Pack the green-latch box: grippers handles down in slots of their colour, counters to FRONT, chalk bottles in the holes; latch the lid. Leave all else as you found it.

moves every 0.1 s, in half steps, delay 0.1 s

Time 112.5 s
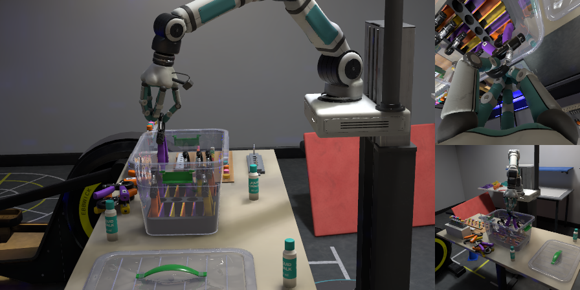C515 R446600693474597502403474497019t500466646i507496647m508508648r496507651l495495650e545510744

R508578503
R506572503500500502500
R504564502
R502552502500500502500
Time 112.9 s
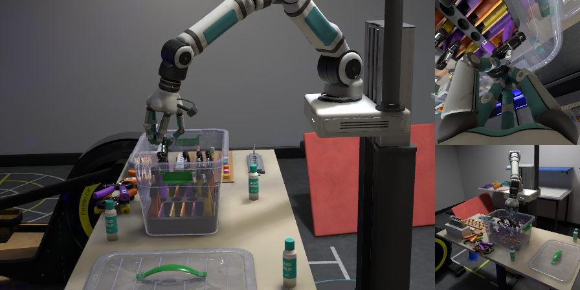C515 R447617693471596503404471498019t500466646i507496647m508508648r496507651l495495650e542513742

R500542502
R500522502
hold
hold
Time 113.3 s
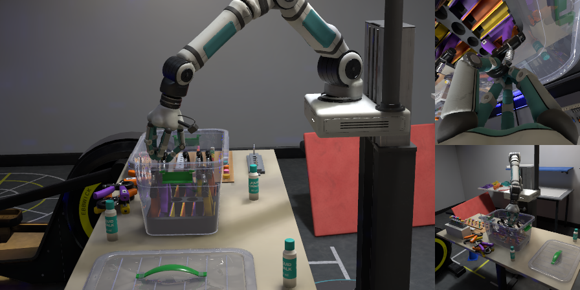C515 R447625693471596503404471498019t500466646i507496647m508508648r496507651l495495650e540515740

hold
R504502502502500500500
R502508502504500502500
R502514502
